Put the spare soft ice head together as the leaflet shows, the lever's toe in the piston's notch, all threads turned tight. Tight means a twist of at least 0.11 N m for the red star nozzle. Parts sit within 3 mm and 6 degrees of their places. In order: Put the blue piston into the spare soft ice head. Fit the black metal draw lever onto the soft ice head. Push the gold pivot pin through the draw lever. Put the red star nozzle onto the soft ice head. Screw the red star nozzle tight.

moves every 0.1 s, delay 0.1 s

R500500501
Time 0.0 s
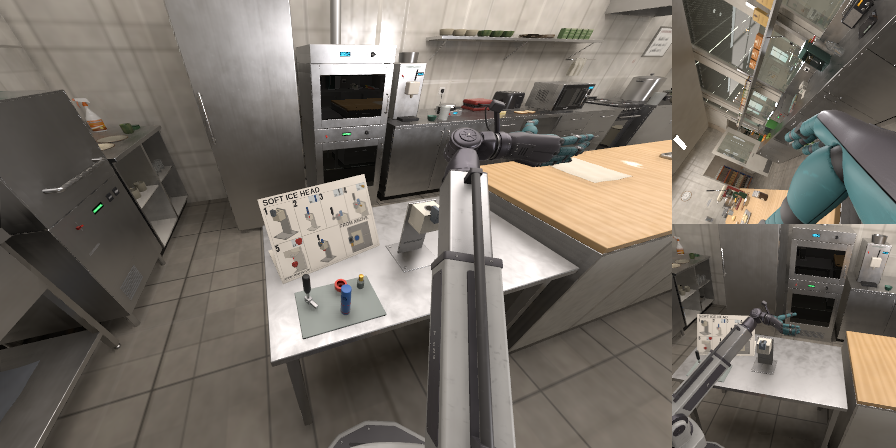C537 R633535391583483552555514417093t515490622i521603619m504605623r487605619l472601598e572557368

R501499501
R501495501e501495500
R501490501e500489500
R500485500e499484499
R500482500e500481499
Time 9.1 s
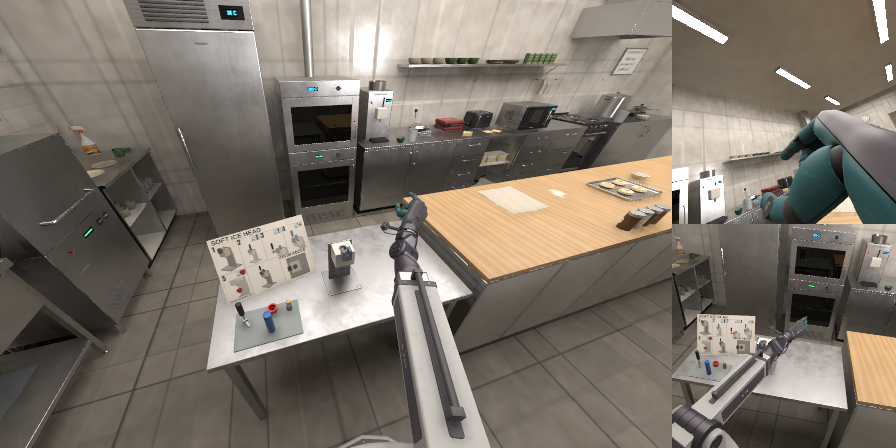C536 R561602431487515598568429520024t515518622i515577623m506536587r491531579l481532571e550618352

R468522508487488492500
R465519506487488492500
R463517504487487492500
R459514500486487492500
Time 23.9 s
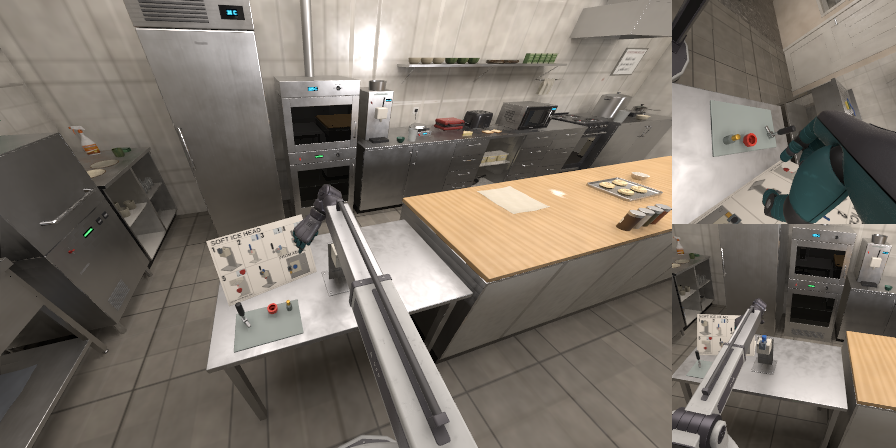C536 R468647417473594519447502415019t515522622i515575623m507536587r491531578l482532570e498602409

R456516479500487501500t500498500m500501500r499500500
R457516477499487500500r500500499
R458515476499487500500
R459515474500487501500
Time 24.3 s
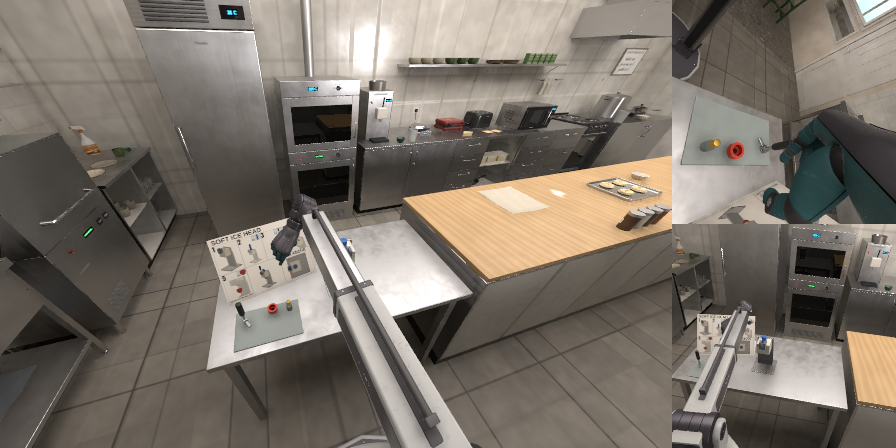C536 R446655407470594513467502406017t515523622i515573623m506537587r491531578l482532571e478608405

R460515473500487501500
R460515471499488501500
R461515470499488501500
R463516469499488501500
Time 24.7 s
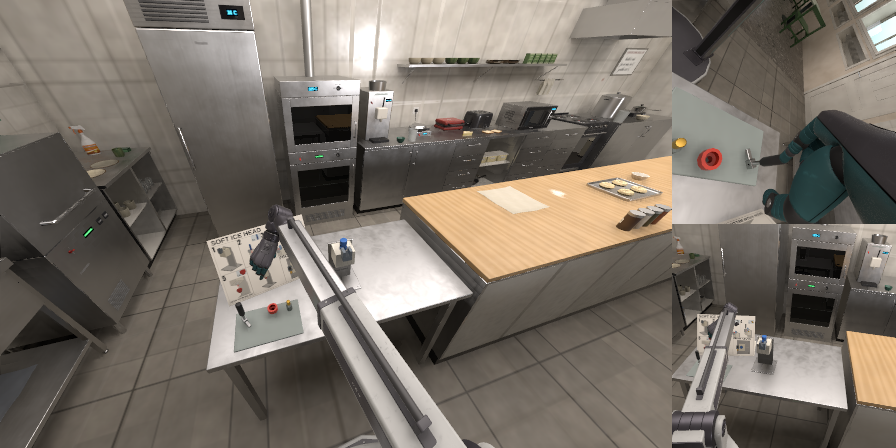C536 R429661395467594507485502401018t515522622i515573623m506537586r491531578l482532571e459614399

R465517469499488501500
R469518471499489501500
R474518475499491501500
R483517483499494501500
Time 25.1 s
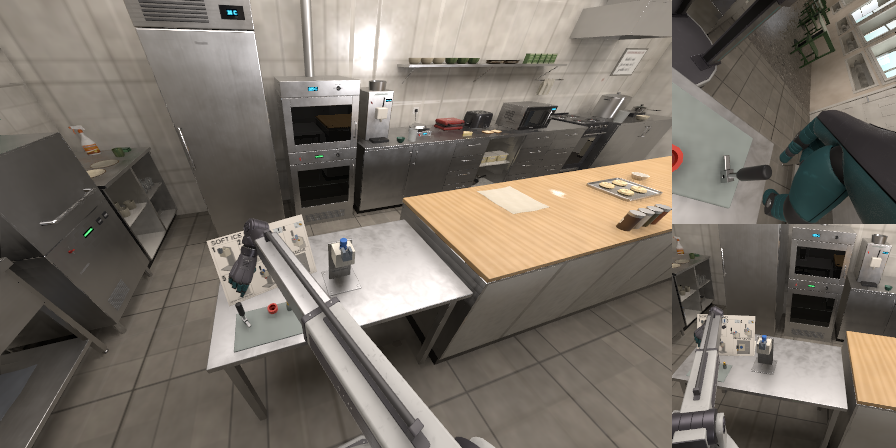C536 R415668383466594501500501400018t515522622i515573623m506537586r491531578l482532571e442621390

R491515491500496500500
R498509497
R500503499
hold
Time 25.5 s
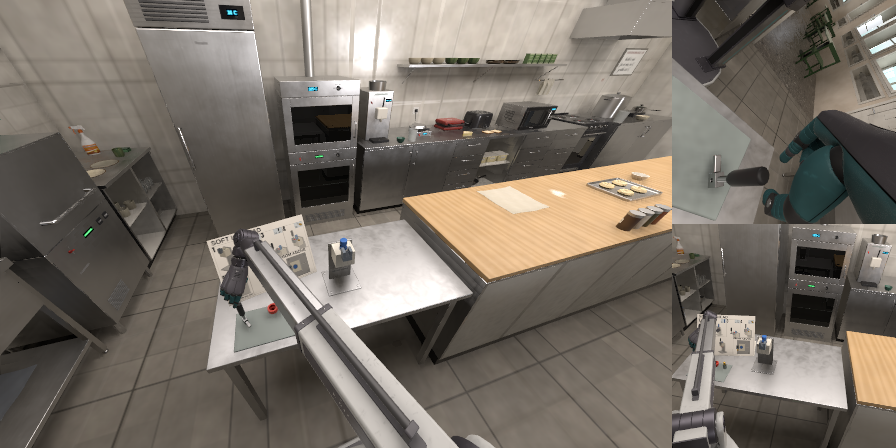C536 R408675377466594497509500400018t515522622i515573623m506537586r491531578l482532571e436626386

hold
R501509501
R501518501
R501522501
